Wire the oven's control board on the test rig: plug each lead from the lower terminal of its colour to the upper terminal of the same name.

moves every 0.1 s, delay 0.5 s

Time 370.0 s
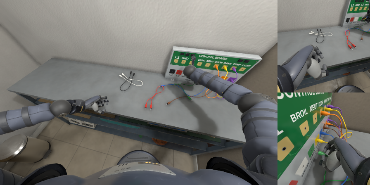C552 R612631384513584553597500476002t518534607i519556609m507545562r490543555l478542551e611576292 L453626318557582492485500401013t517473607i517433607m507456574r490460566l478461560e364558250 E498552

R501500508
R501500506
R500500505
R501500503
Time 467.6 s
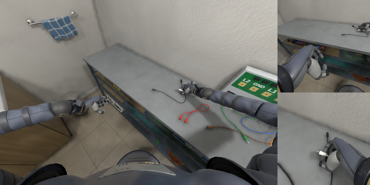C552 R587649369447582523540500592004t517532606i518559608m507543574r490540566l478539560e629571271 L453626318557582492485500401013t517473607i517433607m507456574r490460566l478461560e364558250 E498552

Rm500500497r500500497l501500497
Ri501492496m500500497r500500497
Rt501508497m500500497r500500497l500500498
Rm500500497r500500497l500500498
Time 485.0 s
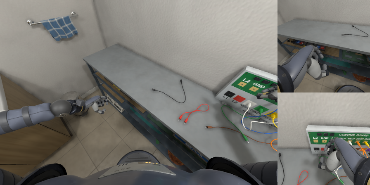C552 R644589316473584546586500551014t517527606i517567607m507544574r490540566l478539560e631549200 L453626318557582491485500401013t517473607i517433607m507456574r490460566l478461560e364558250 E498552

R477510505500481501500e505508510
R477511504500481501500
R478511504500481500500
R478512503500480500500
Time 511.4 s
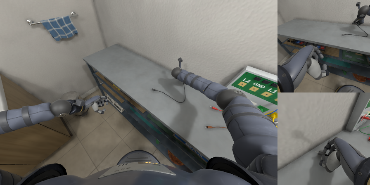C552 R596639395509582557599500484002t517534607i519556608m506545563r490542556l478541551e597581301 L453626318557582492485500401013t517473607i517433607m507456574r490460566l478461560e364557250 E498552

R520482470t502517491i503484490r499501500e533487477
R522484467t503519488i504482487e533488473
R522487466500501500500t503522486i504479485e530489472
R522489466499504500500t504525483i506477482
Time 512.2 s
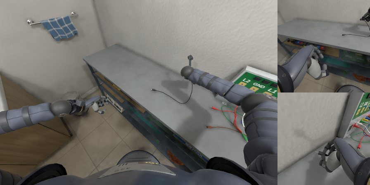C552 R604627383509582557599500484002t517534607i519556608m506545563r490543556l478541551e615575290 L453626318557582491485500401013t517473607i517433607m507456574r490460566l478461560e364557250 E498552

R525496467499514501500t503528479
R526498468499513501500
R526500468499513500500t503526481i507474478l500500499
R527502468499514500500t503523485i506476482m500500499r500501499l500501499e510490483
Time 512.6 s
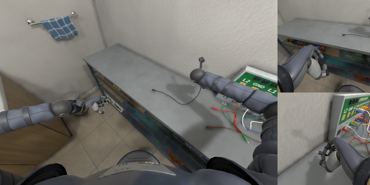C552 R615622366515582555597500474001t518535606i518556608m506545563r490543556l478541551e624571279 L453626318557582491485500401013t517473607i517433607m507456574r490460566l478461560e364558251 E498552

R528504470499514500500t503524483i506475480
R530507473499514501500
R531512477499514501500t502520487i505479484m500500499r500500499l500500499
R528516486499512500500t501516490i504482488r500501498
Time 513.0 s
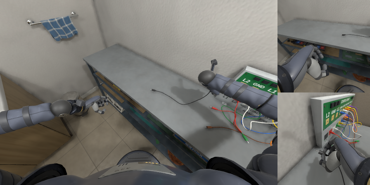C552 R626620352524583550589501455001t518535606i518557608m506545563r490543556l478541551e629569271 L453626318557582491485500401013t517473607i517433607m507456574r490460566l478461560e364558251 E498552

R523518494499509500500t500513492i503485490r500500499
R516517501l501500501
R510512503
R504506502
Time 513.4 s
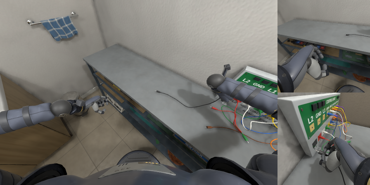C552 R638622338534583543578501438001t518535606i518556608m506545562r490544556l478542550e633565263 L453626318557582492485500401013t517473607i517433607m507456574r490460566l478461560e364558251 E498552

R501502501t501514492m500500501r500500501
hold
hold
hold
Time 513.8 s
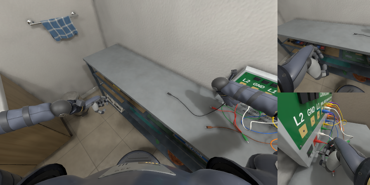C552 R648629334539584538569500428001t518534606i519556609m506545561r490544554l478542550e633567263 L452626318557582492485500401013t517473607i517433607m507456574r490460566l478461560e364557250 E498552

hold
R502500503
R504500507
R505500507
R504500505
R503500503
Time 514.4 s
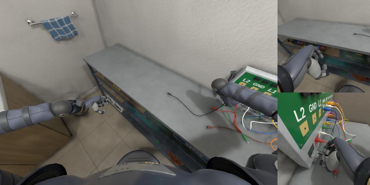C552 R650631335539584538570500428002t517534606i519556608m506545562r490544556l478542551e633568263 L453626318557582492485500401013t517473607i517433607m507456574r490460566l478461560e364557251 E498552

R502500502
R502500502
hold
hold
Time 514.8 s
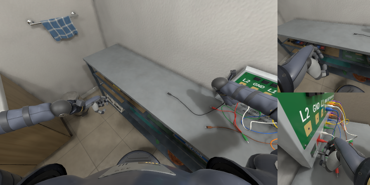C552 R651631337539584538570500428002t517534606i519556608m506545562r490544556l478542551e632568264 L453626318557582492485500401013t517473607i517433607m507456574r490460566l478461560e364557251 E498552

Rt502517490i503482488
Rt503520488i504480485
Rt504523485i505478482
Rt503519488i504481486r500500499
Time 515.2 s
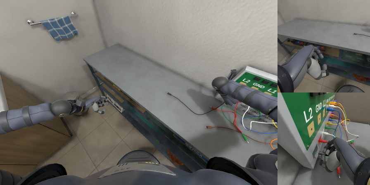C552 R652631338539584538570500428002t517534606i519556609m506545562r490544556l478542551e632568265 L453626318557582492485500401013t517473607i517433607m507456574r490460566l478461560e364558251 E498552

Rt502515492i503484490l500500499
Ri504484489
Rt502519489i504481487l500499500
Rt503522487i505479484r500500501
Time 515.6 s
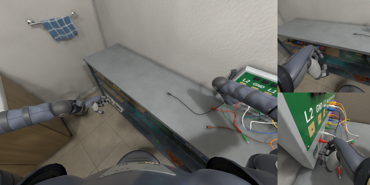C552 R652631339539584538570500428001t517534606i519556608m506545562r490544556l478542551e632568265 L453626318557582492485500401013t517473607i517433607m507456574r490460566l478461560e364557251 E498552

R501499501t502518489i504482487m500500499r500501500l501500500
R502497501500499500500t502513493i503486491r500501499l500501499
R502496502t502511494i503487492l500501500
R503496504501499500500t502513493i503486491m500500501r499500500
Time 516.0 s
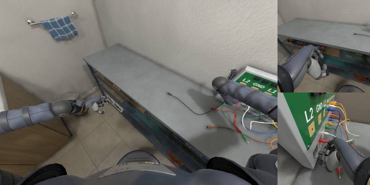C552 R652631339539584538570500428001t518534606i519556609m506545562r490543555l478542550e632569265 L452626318557582492485500401013t517473607i517433607m507456574r490460566l478461560e364557251 E498552

R504498505501500499500t502515492i503484490
R505498506502501498500t502517491i504483488r500499501
R505499507503502497500t503518490i504481487l501499501
R505499508504502497500t503520488i504480485
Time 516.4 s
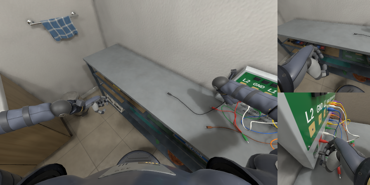C552 R652631339539584538570500429001t517534606i518556609m506545561r490544555l478542550e632568265 L453626318557582492485500401013t517473607i517433607m507456574r490460566l478461560e364558251 E498552

R506500508503502497500t504519489
R506500508503502498500
R506500508
R506500508
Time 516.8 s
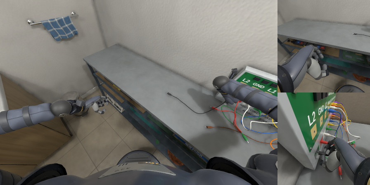C552 R653630340539583539570500428002t517534606i519557609m506545562r490544555l477543550e632568266 L453626318557582492485500401013t517473607i517433607m507456574r490460566l478461560e364558251 E498552

hold
hold
hold
hold
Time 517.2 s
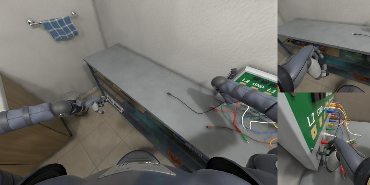C552 R655630342544580541568501426001t515535606i518557609m506545562r490543556l478542551e631570268 L453626318557582492485500401013t517473607i517433607m507456574r490460566l478461560e364558251 E498552

hold
Rt505516491i504482488
Rt504515493i503484490
Rt504513494i503485491
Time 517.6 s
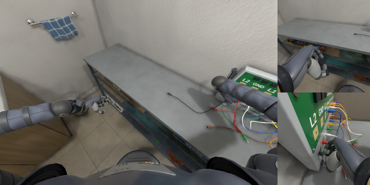C552 R655630342544580541567501426001t515535606i519557609m506545562r490543556l478542551e631570268 L453626318557582492485500401013t517473607i517433607m507456574r490460566l478461560e364558251 E498552

Rt504512494i503486492
R502500504
R501500503t504511495i503487493
Rt504507496i502492494m500499503r500499502l500499501
Rt503500499i500501497m500499506r500499503l501499503
Rt503495501i500507499m500499509r500498508l501498507
Rt502494502i499507500m500499508r500499506l501499505
Rt501495501i499506500r500499504
Ri499502500m500500502r500500504l500500502
Rm500500503r500500505
R500500499t500498500i500502500r500500505l500500502
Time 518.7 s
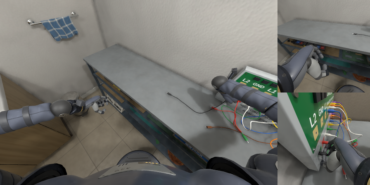C552 R655630342544580541567501426001t516535605i518558608m506544565r490542557l478541552e631570267 L453626318557582492485500401013t517473607i517433607m507456574r490460566l478461560e364558251 E498552

R495492496500499500500r500500504
R489484494500497500500i500501500
R486480497500491500500r500499500
R486482501500485500500r500500498
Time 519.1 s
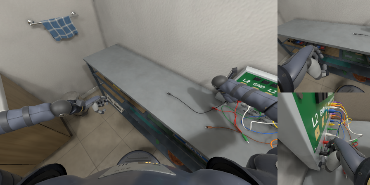C552 R655629342544580541567501426010t518529607i517566608m506543573r490541564l479539557e631570267 L453626318557582492485500401013t517473607i517433607m507456574r490460566l478461560e364558251 E498552

R486485505500483500500m500500499r500500497
R486489508499482500500
R484492509499481500500
R483494508500481500500
